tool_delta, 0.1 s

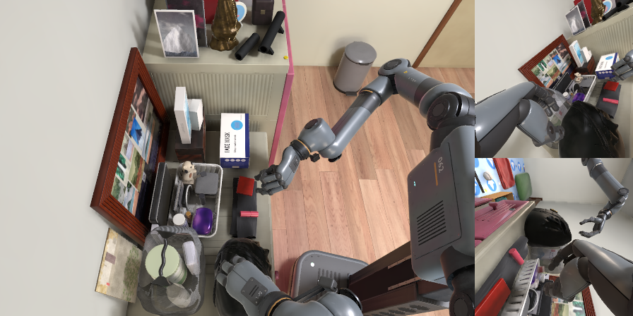R 77 828 410, -85 53 -4, -9 -22 -97, 12, tips 17 26 124, 25 67 125, 6 44 75, -13 40 67. L 28 697 124, -7 98 19, 78 18 -61, 30, tips 17 -24 123, 26 -70 125, 6 -70 125, -15 -70 121. Camera 2058, 1 86 51, 100 -2 0

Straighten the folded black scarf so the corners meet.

R531536508501509500494t500500499i500497500m500500501r500500501 L499500500500500500500t500500500i500500500r500500500
